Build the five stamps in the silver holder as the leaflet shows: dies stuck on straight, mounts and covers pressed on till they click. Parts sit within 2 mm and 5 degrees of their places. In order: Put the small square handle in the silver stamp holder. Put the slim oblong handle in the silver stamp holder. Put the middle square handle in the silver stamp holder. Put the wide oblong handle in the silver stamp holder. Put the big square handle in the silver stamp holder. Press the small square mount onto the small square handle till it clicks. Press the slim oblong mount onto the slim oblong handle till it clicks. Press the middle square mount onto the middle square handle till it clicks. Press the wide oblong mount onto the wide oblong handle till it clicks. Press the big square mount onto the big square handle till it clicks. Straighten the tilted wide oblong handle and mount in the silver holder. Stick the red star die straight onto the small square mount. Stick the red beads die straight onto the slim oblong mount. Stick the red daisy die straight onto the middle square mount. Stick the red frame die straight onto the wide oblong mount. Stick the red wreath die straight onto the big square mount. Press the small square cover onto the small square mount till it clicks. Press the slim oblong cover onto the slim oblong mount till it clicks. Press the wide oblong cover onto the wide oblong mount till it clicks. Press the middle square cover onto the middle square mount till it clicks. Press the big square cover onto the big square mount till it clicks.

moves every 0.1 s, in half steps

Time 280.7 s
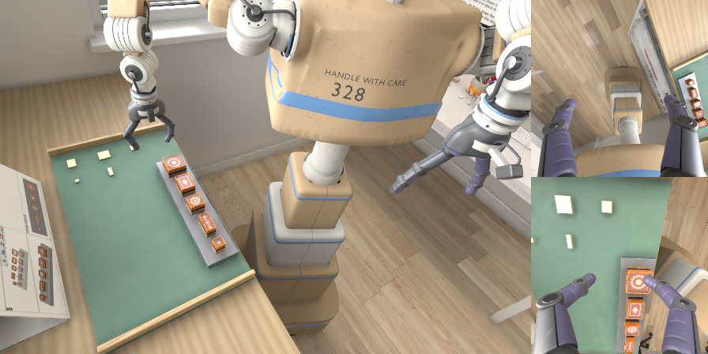C548 R444657414500600500585500553069t500457644i500543645e444537440 L591592337500600500400500490126t500575646i500426647e637516370

hold
hold
hold
hold
hold
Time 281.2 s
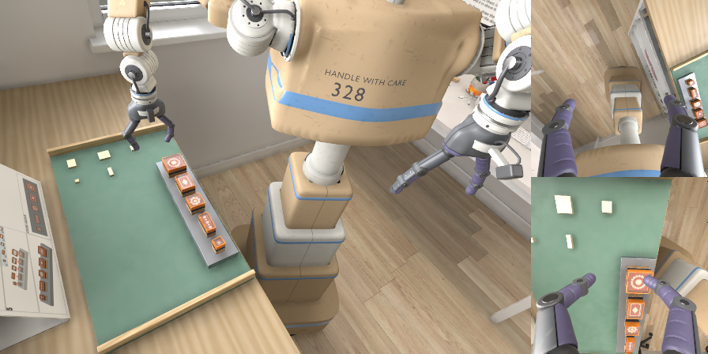C548 R444657414500600500585500553069t500457644i500543645e444537440 L591592337500600500400500490126t500575646i500426647e637516370

done
